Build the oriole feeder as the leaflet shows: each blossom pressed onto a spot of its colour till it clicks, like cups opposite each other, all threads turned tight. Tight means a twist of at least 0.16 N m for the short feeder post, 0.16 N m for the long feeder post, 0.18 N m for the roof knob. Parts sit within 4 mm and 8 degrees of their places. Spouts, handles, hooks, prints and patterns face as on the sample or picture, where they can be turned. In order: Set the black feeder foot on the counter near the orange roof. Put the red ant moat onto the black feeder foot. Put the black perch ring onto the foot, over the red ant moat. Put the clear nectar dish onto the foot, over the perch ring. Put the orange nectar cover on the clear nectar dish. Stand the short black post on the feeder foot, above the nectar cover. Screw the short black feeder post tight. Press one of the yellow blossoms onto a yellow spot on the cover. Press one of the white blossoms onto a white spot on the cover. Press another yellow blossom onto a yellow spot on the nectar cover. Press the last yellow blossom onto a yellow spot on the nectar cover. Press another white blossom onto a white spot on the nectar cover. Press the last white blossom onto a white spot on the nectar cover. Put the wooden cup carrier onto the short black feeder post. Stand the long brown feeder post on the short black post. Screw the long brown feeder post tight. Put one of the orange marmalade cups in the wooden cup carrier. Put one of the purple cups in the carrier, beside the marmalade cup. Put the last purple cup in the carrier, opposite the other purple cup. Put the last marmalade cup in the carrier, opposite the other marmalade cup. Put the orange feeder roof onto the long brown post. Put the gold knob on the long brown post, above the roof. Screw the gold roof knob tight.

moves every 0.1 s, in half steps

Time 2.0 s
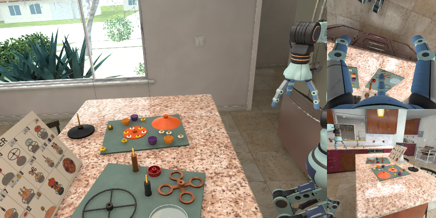C524 R619593465501600500475500403142t500418647i571541647m429541647e686548516

hold
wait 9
R500496500
R500486500e502486499
R500472500e503470497
R500460500e503460497
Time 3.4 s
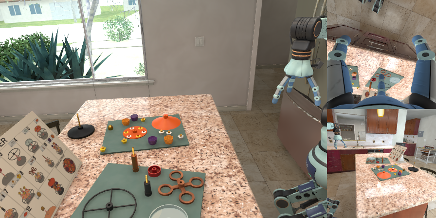C524 R619588465501600500475500403142t500418647i571541647m429541647e687545515

R500452500e501460496
R498450501e499460496
R498456501e501460498
R500456500e501460498
R500456500e501460498
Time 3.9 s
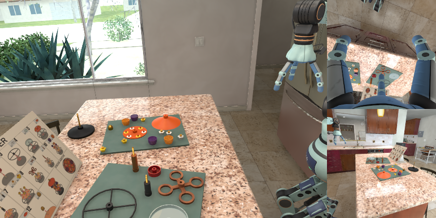C524 R619575465501600500475500403142t500418647i571541647m429541647e687534514

R500458500e502458499
R498460501e502456499
R498458501e502456499
R500458500e504456499
R500460500501500502500e504454501
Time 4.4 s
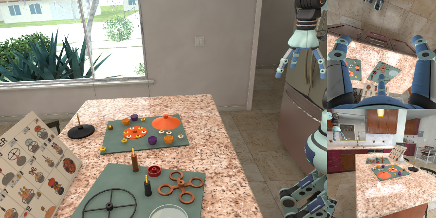C524 R619563465500600500475500403142t500418647i571541647m429541647e687522514

R500464500e504454501
R500466500500500500500e504454499
R500478500e506456498
R500494500499500498500e504474499
hold
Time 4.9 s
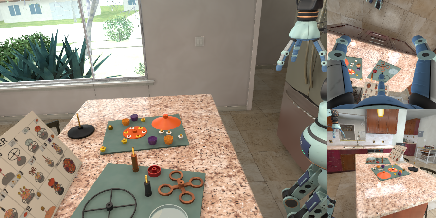C524 R618558466501600500475500403142t500418647i571541647m429541647e688511514

hold
hold
hold
R497502518500506500500t500504500i496498500m504498500
R500508537500512500500t500512500i490494500m510494500
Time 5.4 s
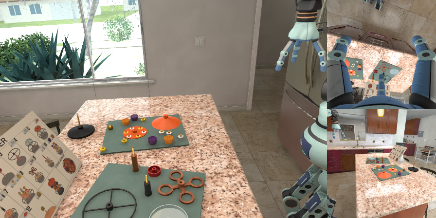C524 R619558468501600500472500404142t500421647i568539647m432539647e689511514

R507512560500520500500i490494500m510494500
R509516583500528500500t500510499i491495499m509495499
R509520597502532499500t500506500i491495500m509495500
R509522604502534501500t500505500i490495500m510495500
R509524606502536501500t500505500i490494500m510494500
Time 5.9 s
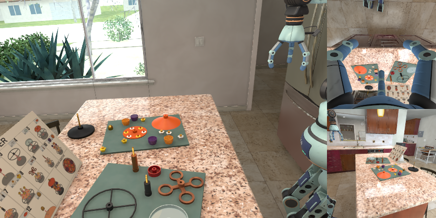C524 R621564492501600500446500416108t500435647i552530647m448530647e701511517

R511524605502536499500t500507500i490494500m510494500
R510524607504536499500t500508500i490494500m510494500
R507522606504534501500t500508500i490494500m510494500
R509524606502534501500t500508500i490494500m510494500
R510524607502536499500t500508500i490494500m510494500
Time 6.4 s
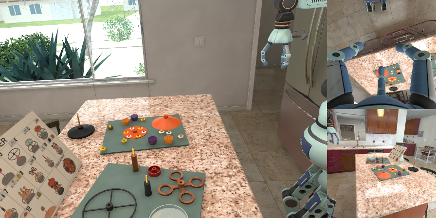C524 R623570520500600500422500438077t500447647i538522647m462522647e709512510

R510524607504536499500t500509500i489494500m511494500
R508524608504536499500t500511500i494497500m506497500
R507524606504536501500t500512500i495497500m505497500
R510524607504536501500t500512500i497498500m503498500
R510524607502536499500t500503500i495497499m505497499
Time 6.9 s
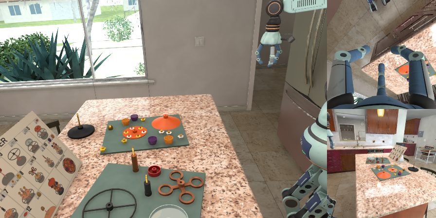C524 R626577549501600500405501467052t500464647i528516647m472516647e701511504

R510524607502536499500t500512496i482490493m518490493
R508526608504536499500t500505499i495497499m505497499
R507526606504534501500t500512497i489494496m511494496
R510526607502536501500t500498502i509505503m491505503
R509524606502536501500
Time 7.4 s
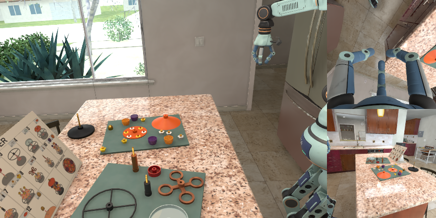C524 R628584578500600501400500501034t500472645i520512645m480512645e686511511

R515526606504536499500t500495502
R523526604504538499500
R538528597502538499500
R553528591502540501500
R565528581502540501500
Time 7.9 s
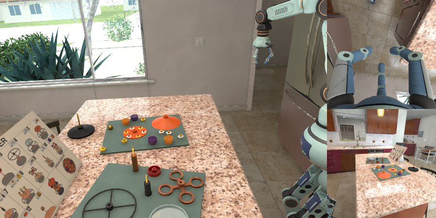C524 R638591604500600501407500536046t500468647i527515646m473515646e678514526

R576526570502538499500
R584526563504536499500
R589524556504536499500
R592524553502536499500
R592526553502536499500
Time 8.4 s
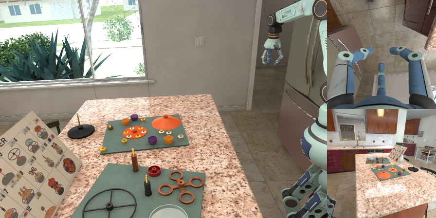C524 R662598620501600502425499566046t500468647i527516646m473515646e680516536

R591524555502536499500
R588524554502534499500
R589524552502534499500
R591524551502534501500
R589524552502534501500
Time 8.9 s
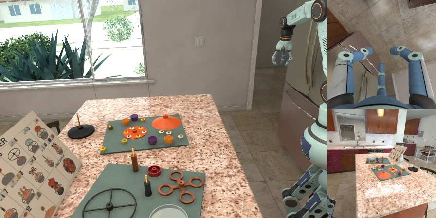C524 R686604635500600503450498587046t500468647i527516646m473515646e685519548

R590526553502536499500
R591526555502536499500
R590524553502536499500
R592524553502536499500
R592524553502534499500
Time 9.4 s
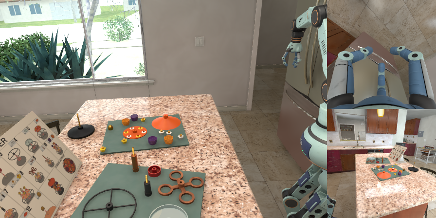C524 R711611650501600503482497598046t500468647i527515646m473515646e695528563

R592526553502534499500
R589526552502536501500
R590524553502536501500
R589524552502534499500
R585524551502534499500
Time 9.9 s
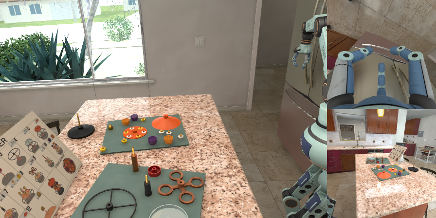C524 R736618664501600503515497599046t500468647i527515646m473515646e708542579

R577522545502530499500
R560518535502524499500
R538512523502514499500
R518504512502508499500
hold
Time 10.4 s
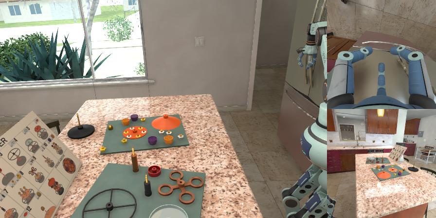C524 R747621671501600504531496595046t500468647i527515646m473515646e717556587

R500500500
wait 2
B500499501
B499497504
B498495507
B497493510
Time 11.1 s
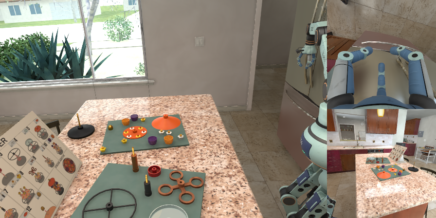C524 R746621673502600504530495595046t500468647i527515646m473515646e717556588

B497491512
B497489515
B496487518
B495486521
B494484524
